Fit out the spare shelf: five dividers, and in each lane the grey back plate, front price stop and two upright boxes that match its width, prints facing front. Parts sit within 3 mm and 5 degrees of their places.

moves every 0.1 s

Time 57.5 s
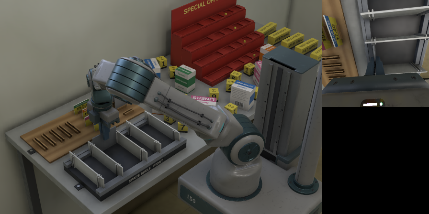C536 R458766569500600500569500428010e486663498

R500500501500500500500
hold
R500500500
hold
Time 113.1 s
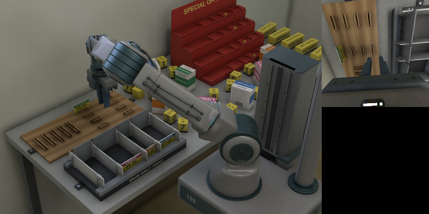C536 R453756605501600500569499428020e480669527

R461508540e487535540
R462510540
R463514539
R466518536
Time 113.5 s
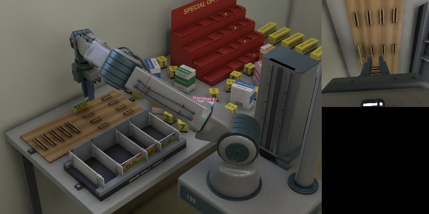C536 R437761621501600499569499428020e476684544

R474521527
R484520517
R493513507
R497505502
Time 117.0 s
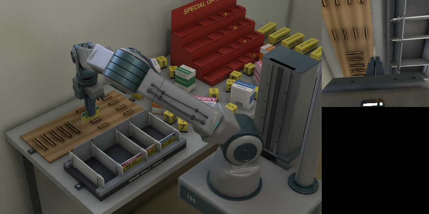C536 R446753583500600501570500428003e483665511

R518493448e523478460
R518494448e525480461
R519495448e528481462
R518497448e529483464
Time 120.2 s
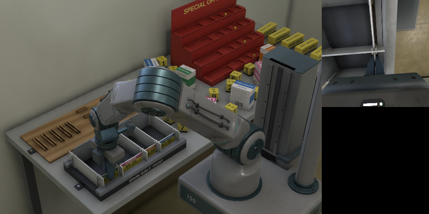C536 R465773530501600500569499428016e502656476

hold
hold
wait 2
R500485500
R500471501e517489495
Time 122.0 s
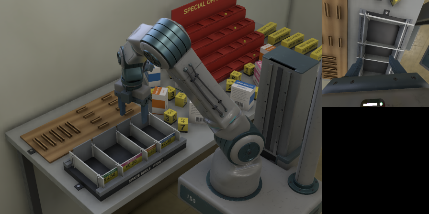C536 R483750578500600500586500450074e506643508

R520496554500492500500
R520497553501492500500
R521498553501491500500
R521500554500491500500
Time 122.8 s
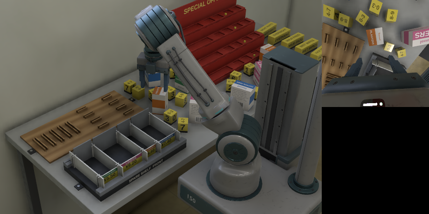C536 R499750621500600499596500472074e501651543

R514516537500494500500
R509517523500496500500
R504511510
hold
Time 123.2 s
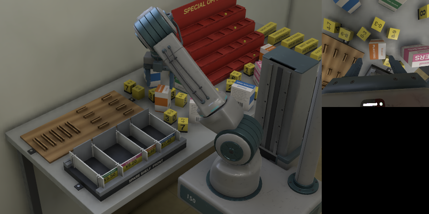C536 R503756632500600499598500478074e500658554

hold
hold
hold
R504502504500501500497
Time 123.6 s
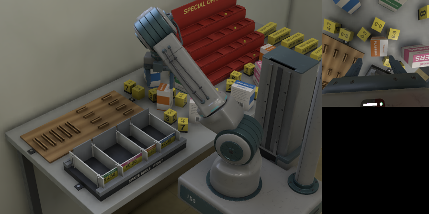C536 R503756632500600500598500478074e500658554

R507503509500503500500
R510504513500504500497
R509504513500504500500
R508504510501503500497
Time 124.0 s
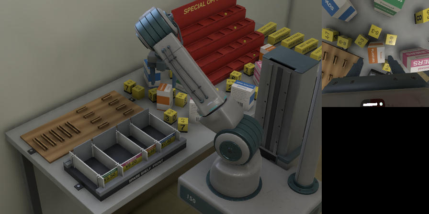C536 R507758637500600500596500473066e501660558

R506505507501502500500
R503510503500501500497
R501515502
R500515500500500500497
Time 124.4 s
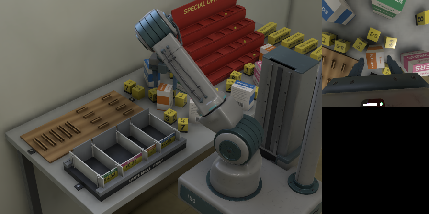C536 R508763639500600500596500472060e500662561

R500511500
hold
R500502500
hold
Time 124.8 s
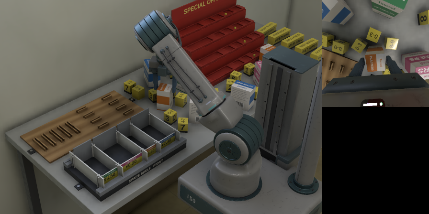C536 R508765639500600500596500472060e500663562

R500500500500500500497
hold
R500500500500500500497
hold
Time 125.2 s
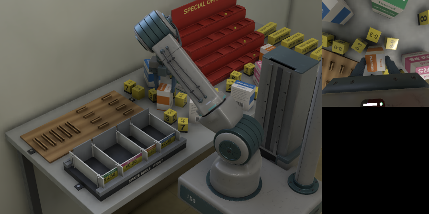C536 R508765639500600500596500472054e500663562

R500499499500500500497
hold
R500500500500500500497
hold
R500500500500500500497
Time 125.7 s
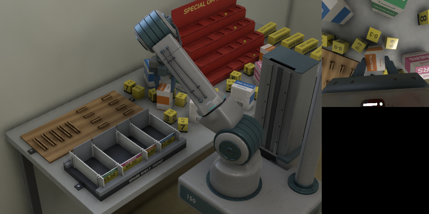C536 R508764639500600500596500472049e500663562

hold
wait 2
R500486500
R500471500
R500459500
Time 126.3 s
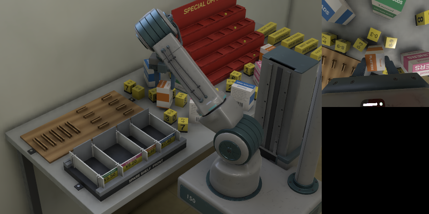C536 R508759639500600500596500472049e501661560

R500458497500497500500
R494461489500486500500
R490467479500475500500e511477475
R486473471500466500500
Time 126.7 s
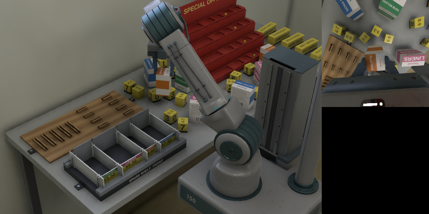C536 R506744635500600500599500489049e505652553

R484478468500461500500
R484482466499459500500
R484486466499458500500
R483488466500458500500
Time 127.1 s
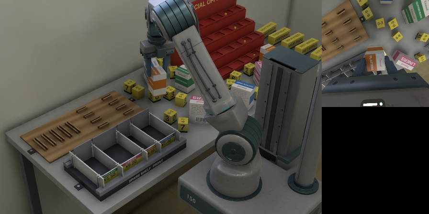C536 R500736621500600500590500544049e513642542

R483489466500459500500
R483490466500459500500
R483492466500459500500
R483493466500459500500
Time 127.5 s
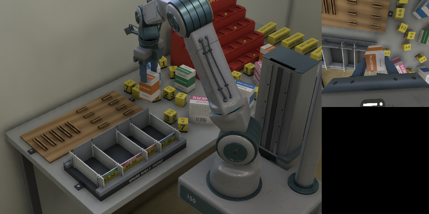C536 R493732608499600500550500586049e523636534

R483494466500459499500
R484495466500459499500
R483497466500459500500
R484499466500459500500
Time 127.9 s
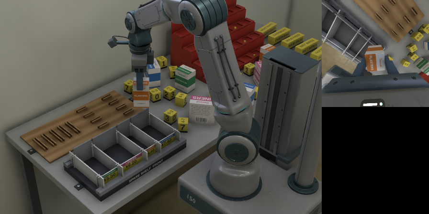C536 R486730594500600500495500600049e531632528

R484502466500459500500
R483506467500460500500
R484511469500463500500
R489516478500473500500
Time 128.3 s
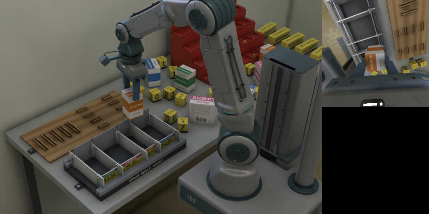C536 R480732580500600500442500582049e534631525

R494518487499484500500
R498512495499493500500
hold
R500500500
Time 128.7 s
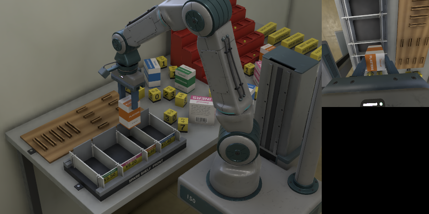C536 R478737577500600499431500572049e532631526

hold
hold
R500501499
R501504498
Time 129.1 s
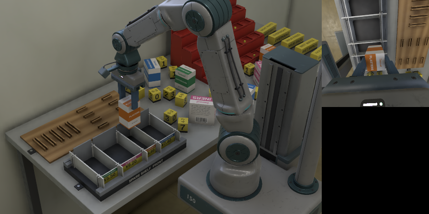C536 R478738577500600499431500572049e532631526

R500511498
R500519499
R500527499
R500532500
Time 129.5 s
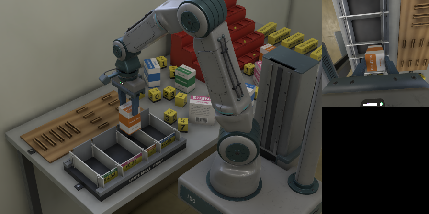C536 R478745576500600499431500572049e528633527

R500533500
R501531500
R501523500
R500515500
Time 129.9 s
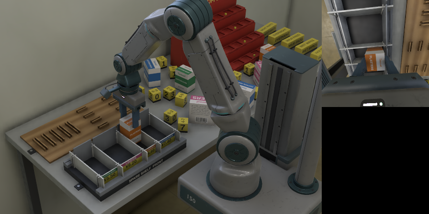C536 R479757576500600499431500572049e520636530

R500508500
R500505500
hold
hold
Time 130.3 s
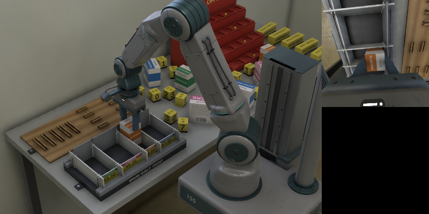C536 R478759576500600499431500572049e519637530

R500500500
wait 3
R500500500500500500511
hold
hold
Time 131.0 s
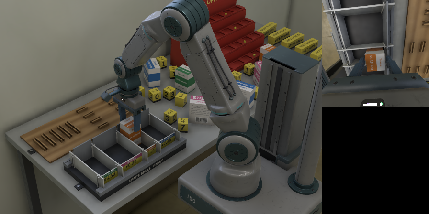C536 R478759576500600499431500572060e519637530

hold
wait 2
R500487500
R501474501500501500500
R509469505500504500500
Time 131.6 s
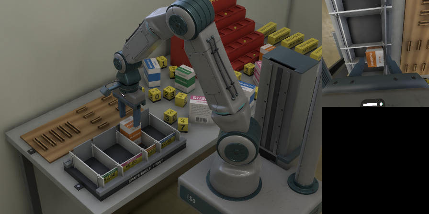C536 R479752577499600500432500573060e522635529

R519473511500508500500
R531479520500513500500
R542484527500517500514
R548490530499520500500
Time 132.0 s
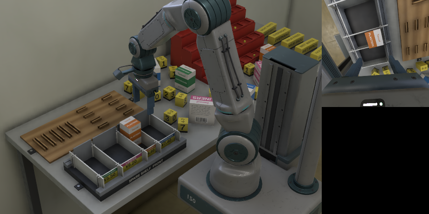C536 R492744585499600499447500585074e532632528

R548494531500520500500
R548497531500520499500
R548500530500520499500
R548503530500520499500
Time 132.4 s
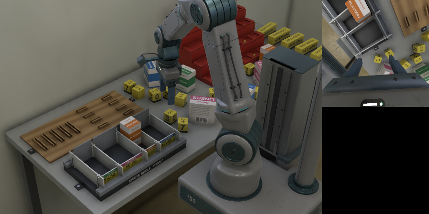C536 R511744598499600499473501596074e536631532

R548505531500520500500
R548508531500520500500
R548511530500520500500
R545516529500519499500
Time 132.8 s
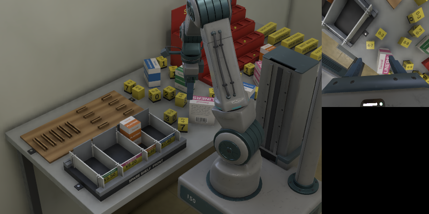C536 R531747610499600499501501600074e534633540

R542519527500517499500
R531523520500512500500
R519522512500507500500
R508514504500503500500
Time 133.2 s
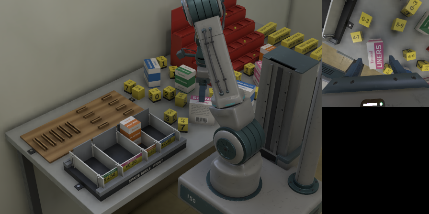C536 R542756617499600498516502599074e531639552

R502505501
hold
hold
hold
hold
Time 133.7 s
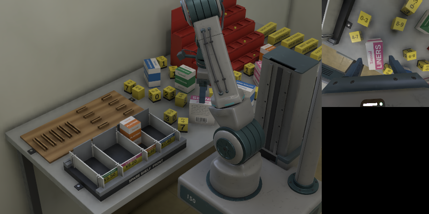C536 R542756617499600499516501599074e530639553

R500505500501501500497
R499510499
R499515499500501500497
R499516500500500500500
